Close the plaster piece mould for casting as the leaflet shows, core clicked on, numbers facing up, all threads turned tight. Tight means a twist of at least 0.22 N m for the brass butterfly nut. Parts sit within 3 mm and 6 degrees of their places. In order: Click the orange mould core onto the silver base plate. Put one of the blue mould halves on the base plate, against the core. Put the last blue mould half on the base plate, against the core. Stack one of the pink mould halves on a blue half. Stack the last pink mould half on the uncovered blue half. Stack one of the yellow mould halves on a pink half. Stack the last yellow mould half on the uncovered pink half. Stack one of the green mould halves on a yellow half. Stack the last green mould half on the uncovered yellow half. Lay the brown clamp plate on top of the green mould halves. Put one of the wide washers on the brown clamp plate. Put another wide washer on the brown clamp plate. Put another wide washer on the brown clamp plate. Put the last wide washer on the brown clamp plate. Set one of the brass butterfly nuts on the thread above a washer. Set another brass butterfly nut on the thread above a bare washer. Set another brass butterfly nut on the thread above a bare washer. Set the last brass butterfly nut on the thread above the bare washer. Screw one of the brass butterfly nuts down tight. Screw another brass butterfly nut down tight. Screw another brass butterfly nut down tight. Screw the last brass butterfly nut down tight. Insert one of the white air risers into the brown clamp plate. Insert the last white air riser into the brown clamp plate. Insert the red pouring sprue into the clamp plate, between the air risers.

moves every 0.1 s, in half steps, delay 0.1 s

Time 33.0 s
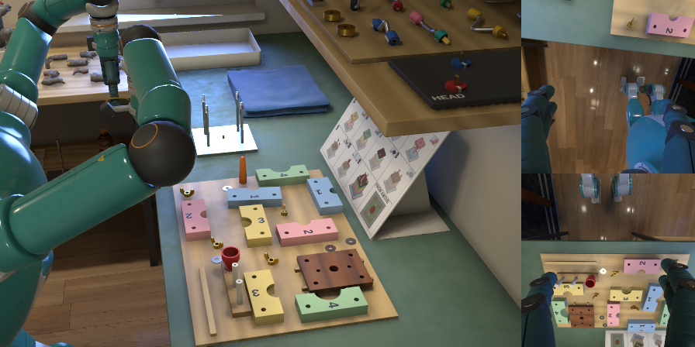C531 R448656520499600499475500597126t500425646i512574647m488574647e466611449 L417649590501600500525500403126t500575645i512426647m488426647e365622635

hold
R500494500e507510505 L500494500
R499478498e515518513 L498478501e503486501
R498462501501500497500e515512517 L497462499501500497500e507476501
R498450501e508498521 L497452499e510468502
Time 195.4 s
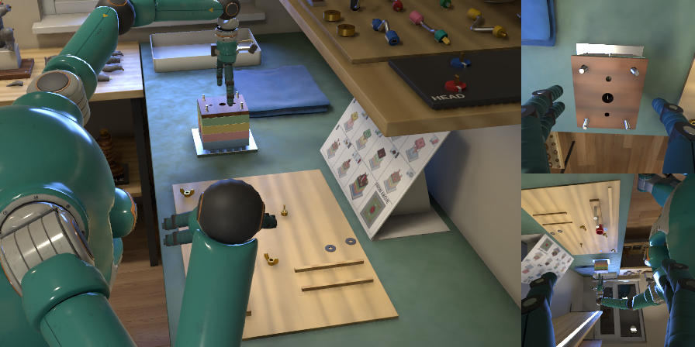C531 R486637439487564576401500483126t500425646i512574647m488574647e474664363 L479677657498600501518501402108t500564646i512439647m488439647e416613617

L515476468t500494500i500512500m500512500
L522488454t500494500i500512500m500512500
L527498442t500493499i500512496m500512496
L531510433t500493499i500512491m500512491
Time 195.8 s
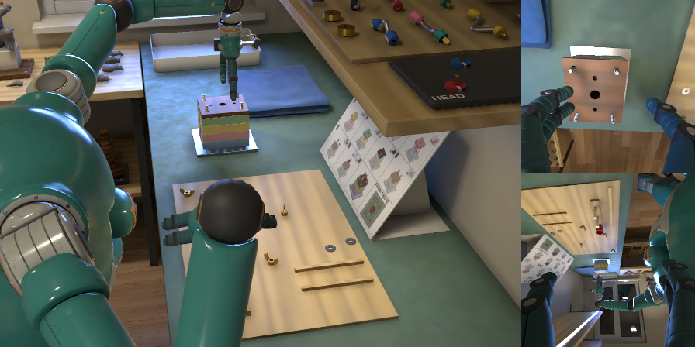C531 R486637439487564576401500483126t500425646i512574647m488574647e474664363 L483673648498600501518501402086t500556646i512453646m488453646e416612617

L534518429t500492500i500513485m500514485e513492496
L533520428t500491497i500511488m500511488
L535518427t500490494i500511493m500510493
L535520427t500490490i500510497m500510497
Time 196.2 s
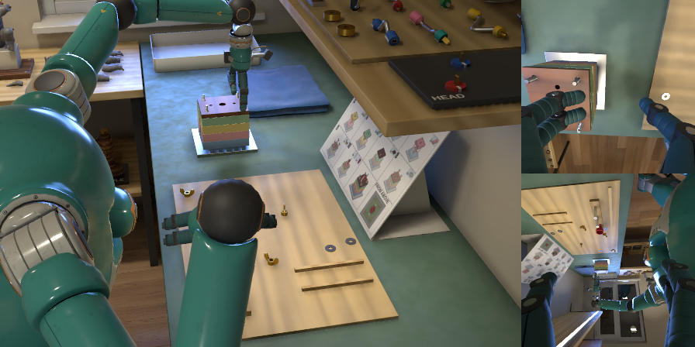C531 R486637439487564576401500484126t500425646i512574647m488574647e474664363 L490676633497600501518502402059t500545644i512469632m488469632e419611616

L535520427t500487486i500506499m500506499
L533520428t500489490i500505500m500505500
L533520428497500499500t500492494i500504500m500504500
L534520429t500494498e536496487
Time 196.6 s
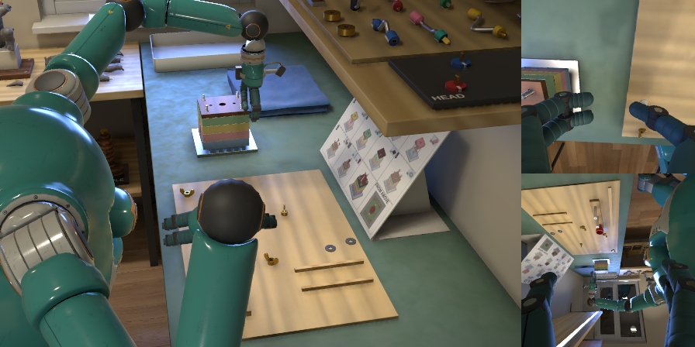C531 R486637439487564576401500483126t500425646i512574647m488574647e474664363 L498680617498600501518501402036t500530630i512477631m488477631e426611614

L535520427t500495500e540492482
L535518427t500496500i500500499m500499500
L535520427t500495499i500501499m500501499
L536518429499500498500t500497500i500500501m500501500
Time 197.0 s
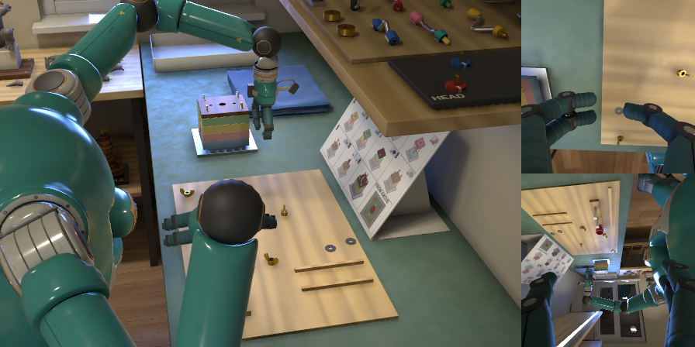C531 R486637439487564576401500483126t500425646i512574647m488574647e474664363 L505685600498600500518501402028t500524629i512479630m488479631e435610610

L533520428t500498500i500502500m500502500
L533520428t500496499i500505499m500505499
L535520427t500499500i500499500m500499500
L536520429i500498500
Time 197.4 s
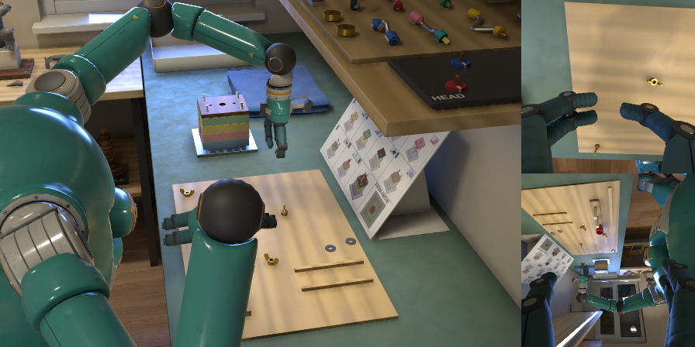C531 R486637439487564576401500484126t500425646i512574647m488574647e474664363 L513689584498600500518500402021t500520629i512482630m488482630e446612604

L534518429e547500463
L534518429t500501501
L535518427501500497500
L534522425
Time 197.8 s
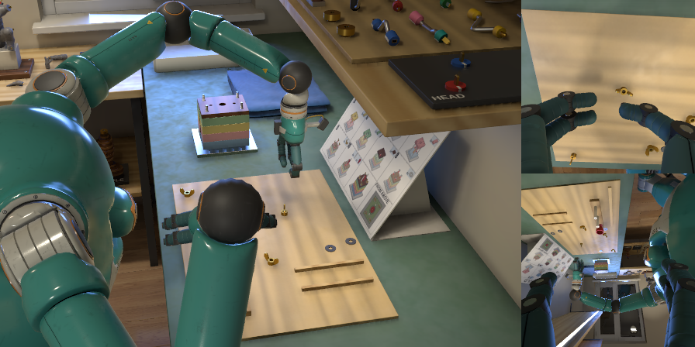C531 R486637439487564576401500484126t500425646i512574647m488574647e474664363 L521693568498600500518500402024t500521629i512479630m488479630e457614595

L536518429
L534520429
L533520428
L535520427499500498500
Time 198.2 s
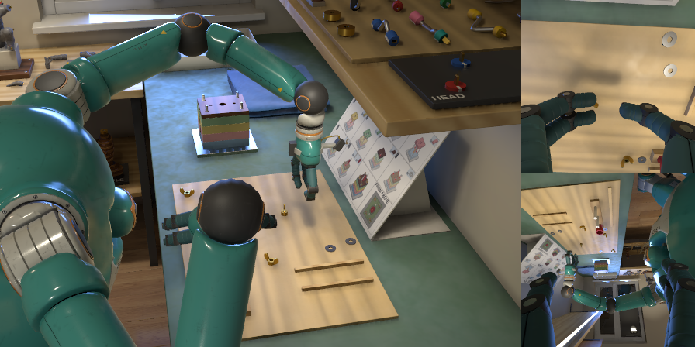C531 R486637439487564576401500483126t500425646i512574647m488574647e474664363 L528698552499600500518501402025t500521630i512479630m488479630e467618584

L534520429
L532524435
L529530441e530520443
L522536454
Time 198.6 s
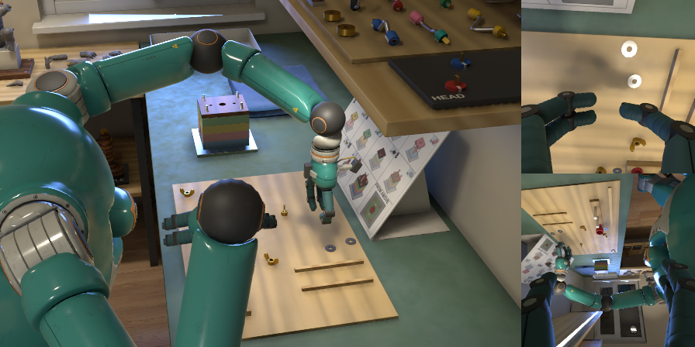C531 R486637439487564576401500484126t500425646i512574647m488574647e474664363 L536703537499600500519500402025t500521630i512479630m488479630e475623572

L518536464
L510538479
L505532488
L502524495
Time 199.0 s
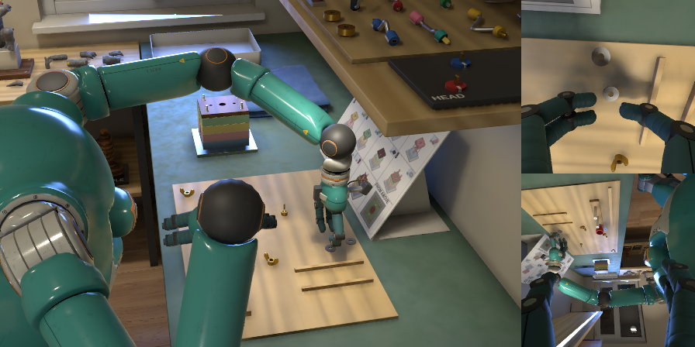C531 R486637439487564576401500484126t500425646i512574647m488574647e474664363 L539711530499600500519500402025t500521630i512479630m488479630e478629565

L500514500
hold
L500502500
hold
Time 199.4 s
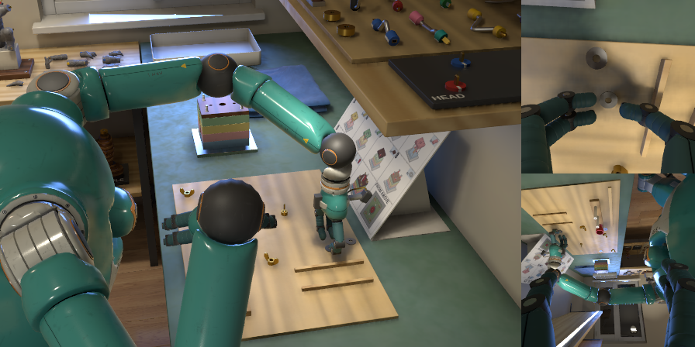C531 R486637439487564576401500484126t500425646i512574647m488574647e474664363 L539714530500600500519500402025t500521630i512479630m488479630e478630565

hold
L500508500
L501516502
L501518502499500498500
L500514500
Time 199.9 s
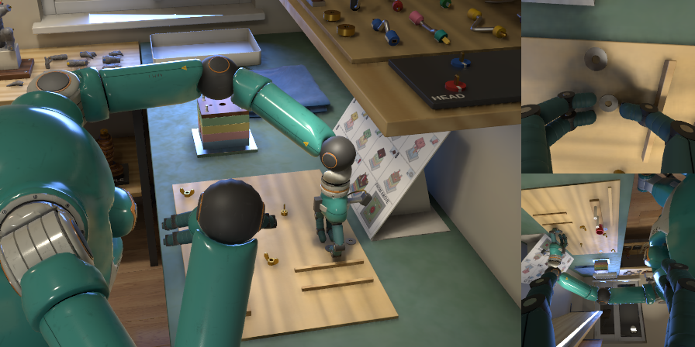C531 R486637439487564576401500484126t500425646i512574647m488574647e474664363 L539717530500600500518500402025t500521630i512479630m488479630e478632565

L500508500
hold
Li500500501m500500501
hold
Lt500496500i500504501m500504501
L500504500t500495500m500505500
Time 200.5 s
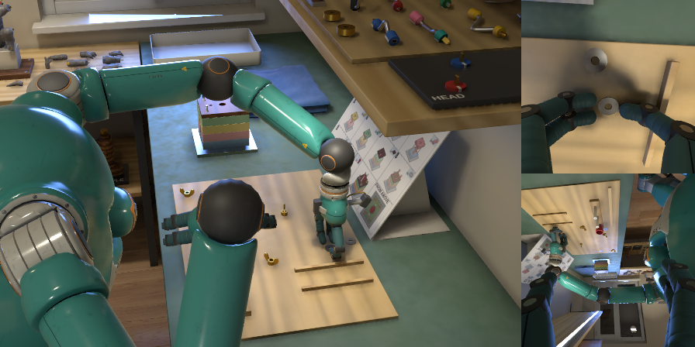C531 R486637439487564576401500483126t500425646i512574647m488574647e474664363 L539717530501600500519500402024t500521629i512480630m488480630e478632565

L500502500i500505500
Lt500497500i500505500m500505500
Lt500498500i500505500m500504500
Lt500498500i500504500m500504500
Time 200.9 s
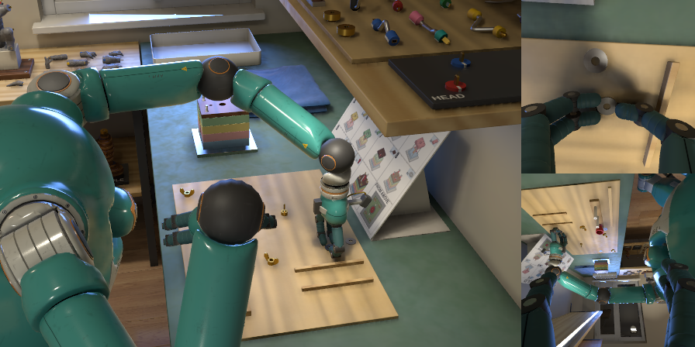C531 R486637439487564576401500483126t500425646i512574647m488574647e474664363 L539717530501600500519500402014t500516629i512485630m488485630e478632565

Lt500501499i500500499m500500499
Lt500499498i500502499m500502499
L499502498i500501499
Lt500497499i500502500
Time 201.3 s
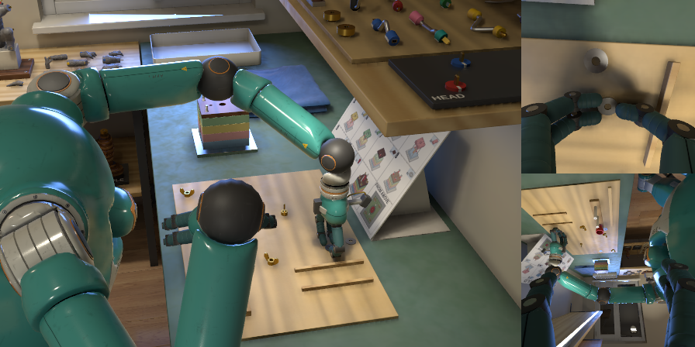C531 R486637439487564576401500483126t500425646i512574647m488574647e474664363 L539717530500600500519500402014t500517629i512485630m488485630e478632565

hold
hold
L500494500m500503499
L500486500
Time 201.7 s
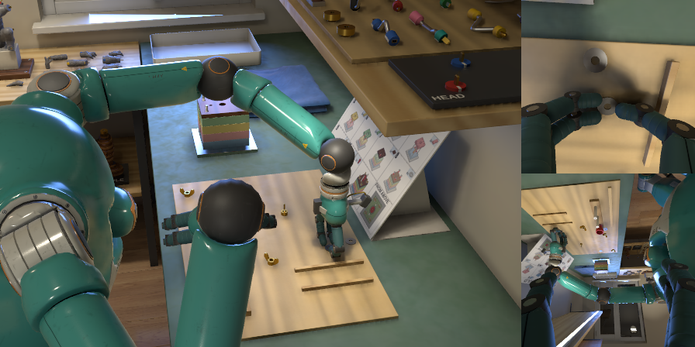C531 R486637439487564576401500484126t500425646i512574647m488574647e474664363 L539717530500600500518500402014t500517629i512485631m488485630e478631565

L501478502i500503499
L498476505500498500500
L491470518500494500500
L485464537500490500500
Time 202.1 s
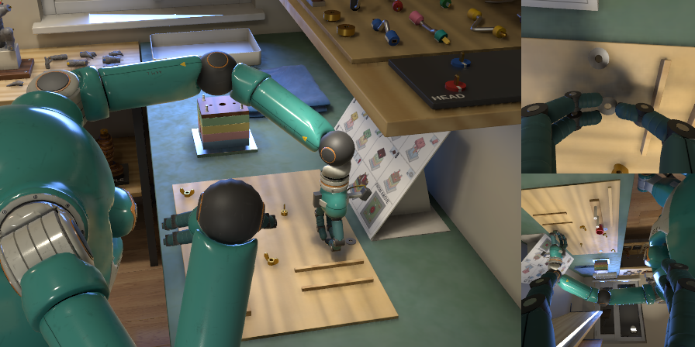C531 R486637439487564576401500484126t500425646i512574647m488574647e474664363 L538711531500600500521500402014t500517629i512486631m488486630e477628568

L476462559501486502500
L467466577501482502500
L462470586500478500500
L459476592500476500500
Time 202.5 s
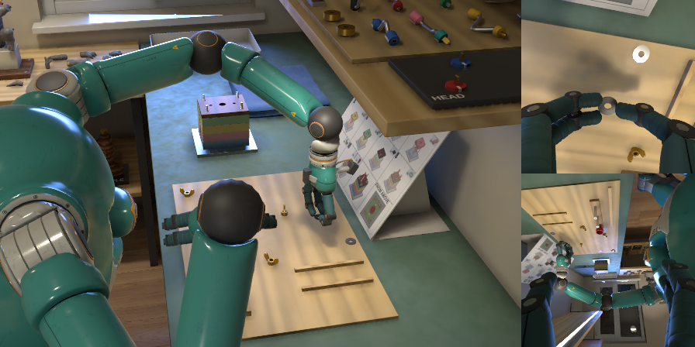C531 R486637439487564576401500483126t500425646i512574647m488574647e474664363 L532703547501600500534500406014t500517629i512486631m488486630e469620582

L458478595501476502500e446474567
L459478596501476502500e448472557
L460478596499476503500
L458478595499476503500
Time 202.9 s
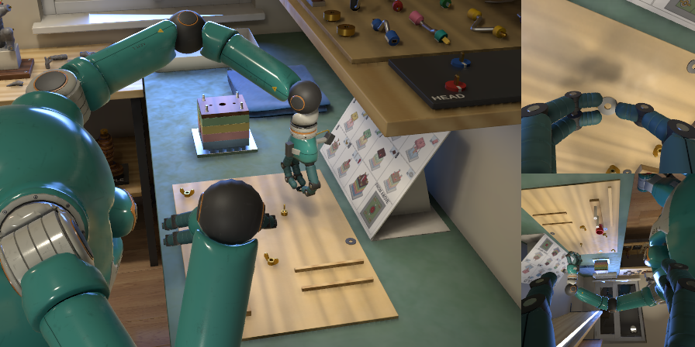C531 R486637439487564576401500483126t500425646i512574647m488574647e474664363 L523698568500600500550500414014t500517629i512486631m488486630e457615596

L458478595500476500500
L459478596502476499500
L460478596501476502500
L460478596501476502500
